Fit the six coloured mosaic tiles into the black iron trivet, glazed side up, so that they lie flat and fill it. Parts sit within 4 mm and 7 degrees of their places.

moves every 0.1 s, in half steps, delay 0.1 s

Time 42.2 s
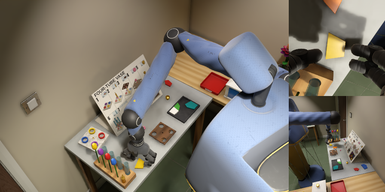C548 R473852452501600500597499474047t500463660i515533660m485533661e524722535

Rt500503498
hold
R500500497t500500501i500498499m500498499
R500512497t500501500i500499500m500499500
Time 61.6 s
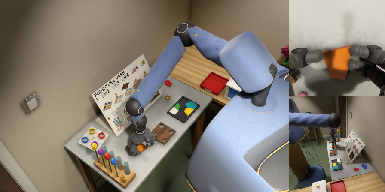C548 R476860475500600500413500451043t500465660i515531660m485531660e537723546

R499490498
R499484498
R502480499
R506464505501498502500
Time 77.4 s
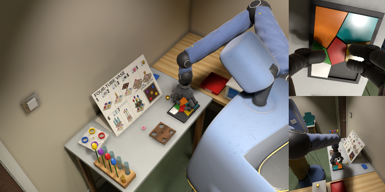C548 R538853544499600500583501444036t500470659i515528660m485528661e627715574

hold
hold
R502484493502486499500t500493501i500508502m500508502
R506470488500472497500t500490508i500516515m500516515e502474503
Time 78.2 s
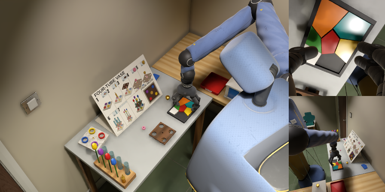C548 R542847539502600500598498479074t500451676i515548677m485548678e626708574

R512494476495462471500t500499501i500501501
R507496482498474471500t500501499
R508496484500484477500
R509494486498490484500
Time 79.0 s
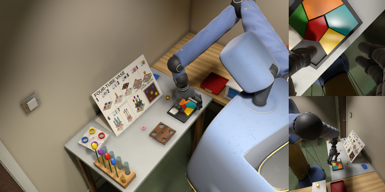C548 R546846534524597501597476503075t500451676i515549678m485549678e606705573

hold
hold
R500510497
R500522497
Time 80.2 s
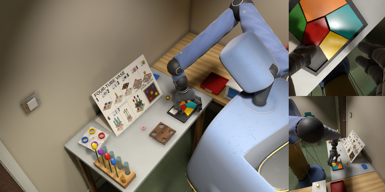C548 R547852535524597501597476503075t500451676i515549678m485549678e606709573

R501498502
R499496498
R499492496t500499500
R498486494e500490500
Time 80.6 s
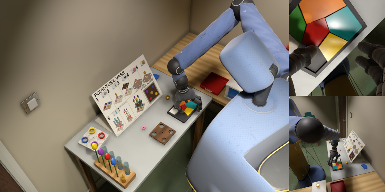C548 R547851536524597501597476503075t500451676i515549678m485549678e606709573

R498478494e503484500
R499470496e504482499
R500470497e507484500
R499472498
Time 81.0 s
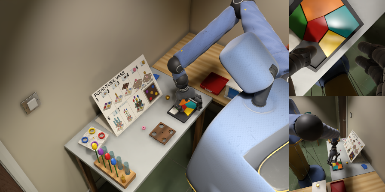C548 R547846535524597501597476503076t500450676i515549678m485549678e607705573

R500484497
hold
hold
hold
R496482511t500505496i500495496m500495496
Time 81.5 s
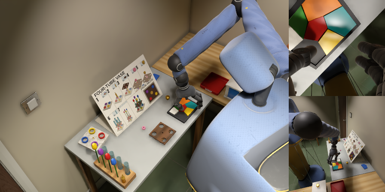C548 R547845535524597501597476503076t500450676i515549678m485549678e607704573

R491468527504500505500
R484472555512500516500t500506494i500495494m500495494
R480490576521498527500t500504499i500498499m500498499
R478500590529496538500t500501498i500499498m500499498e605504503
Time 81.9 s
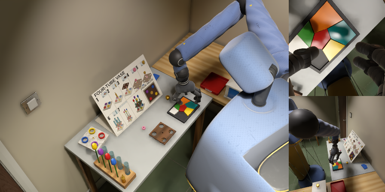C548 R543841546514599508599486502063t500456671i515543673m485542673e616700574

R474502595536496548500e620514499
R471500595537496549500e625528496
R467498595535498543500i500500499m500500499e611534491
R462498596525500529500
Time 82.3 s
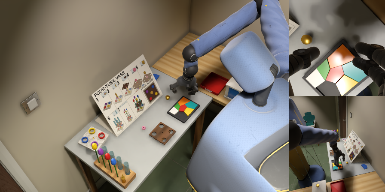C548 R536841567483594531599516505063t500456670i515542672m485542672e637704573

R455494597515500516500
R447492593509500508500
R443492591e475500504
R438492587495500496500e451496505
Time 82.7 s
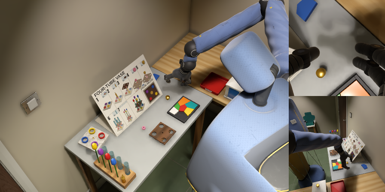C548 R526840587477590537597523506063t500456670i515542672m485542671e637706573

R433490584484500492500e428496507
R426494578474502485500e398496504
R422496572466502478500
R419500556463502478500
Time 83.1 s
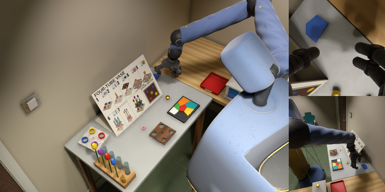C548 R512840604487597521599513502063t500456670i515542672m485542671e617704574

R425510540467502480500
R435522524475500484500
R447528513484500489500
R467532503492500493500
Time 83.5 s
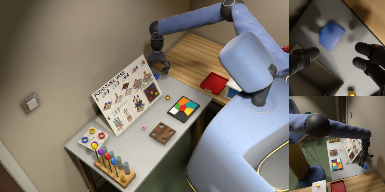C548 R498845611499600501600501500063t500456670i515542672m485542671e590710571

R484528499
R496518498
hold
R499498498
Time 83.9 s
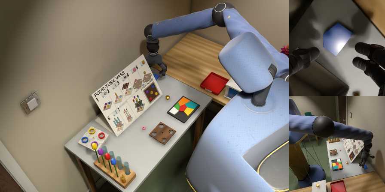C548 R496850611500600500600500500063t500456670i515542672m485542671e585714569

hold
hold
R498506497
R498520497
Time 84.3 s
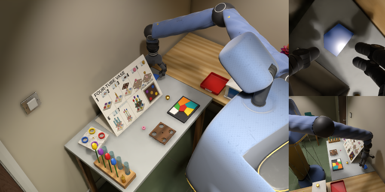C548 R496850611500600500600500500063t500456670i515542672m485542671e584714569

R500528497
R500528497
R500524497
R499518496
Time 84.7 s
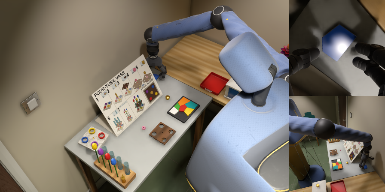C548 R496857611500600500600500500063t500456670i515542672m485542671e583719569

R500510497
R500504497
R504500499500496500500
R510500500500490500500
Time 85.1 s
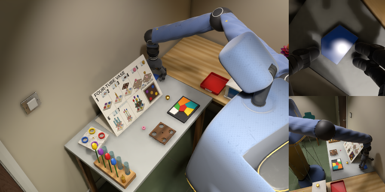C548 R496858611500600500600500501063t500456670i515542672m485542671e583720569

R516498501500484500500
R521496502500480500500
R521496502500478500500
R517496502500482500500t500501500
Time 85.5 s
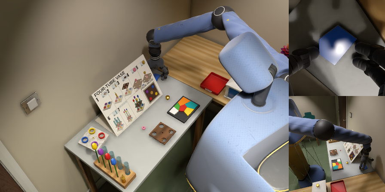C548 R500859612500600500599500515063t500456670i515542672m485542671e586718569

R510494500500488500500
R504490499
R500484497
R500478497
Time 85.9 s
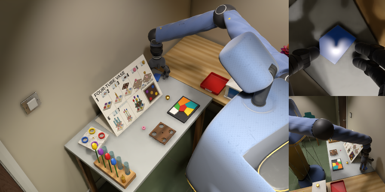C548 R501857612500600500598500520063t500457670i515542672m485542671e587716570

R500476497
R500476497
R498482497
R499488498
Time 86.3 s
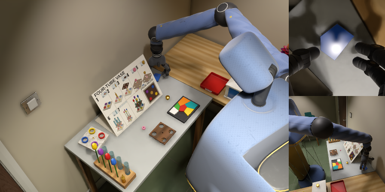C548 R502853612500600500598500520063t500457670i515542672m485542671e588714570

hold
hold
R500498497500502500500i500499499m500499499
R499494498500516500500t500504494i500495493m500495493
R496490501502530499500t500505492i500495493m500495493
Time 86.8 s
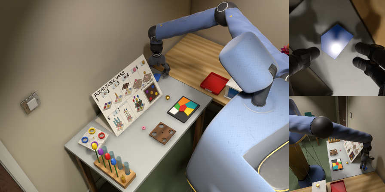C548 R502853612500600499598500518062t500457670i515541671m485541671e588714570

R492488503502544499500i500498496m500498496
R490490503500550500500t500501501i500500501m500500501
R492494503500548500500t500498502i500500498m500500498
R492496503500540500500t500501500i500500499m500500499
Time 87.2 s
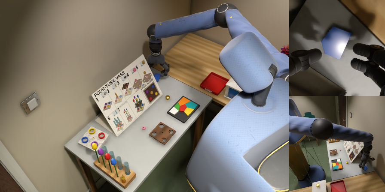C548 R500851613500600500599500486054t500461664i515538666m485538666e588717570

R492496503500530500500t500502501i500497498m500497498e484514495
R494496502501522502500t500500499i500500499m500500499
R496496501t500500499i500499500m500499500
R500498497502504499500t500503498i500498499m500498499
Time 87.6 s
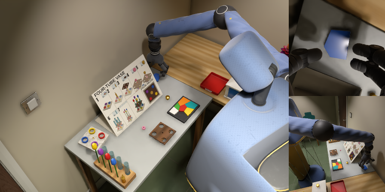C548 R499851615499600500594500466051t500462665i515536664m485536664e587718570

Rt500500499i500501500m500500499
Rt500500499i500501499
R499500498t500498498i500501499
R499510498t500499499m500501500
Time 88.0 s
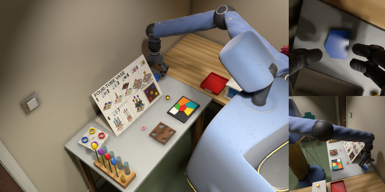C548 R499851614500600500594500466051t500463663i515536664m485536663e587718570

R500522497
R500528497
R500526497
R500520497
